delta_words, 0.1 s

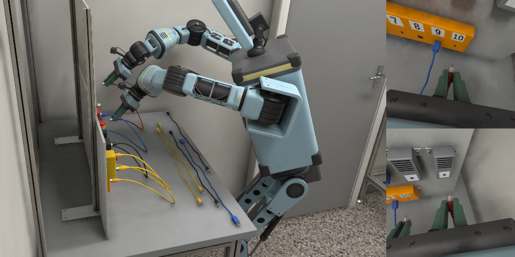R -345 616 1672, -70 72 -3, -31 -25 92, 12. L -290 731 1551, -62 75 -23, -35 -1 94, 12. Base. Camera 848, 3 44 90, 100 -7 0

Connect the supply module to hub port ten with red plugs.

R left 18 down 6 near 7 ccw 1 close 12 L left 26 down 17 near 10 tipaway 1 cw 1 close 12 B500500500
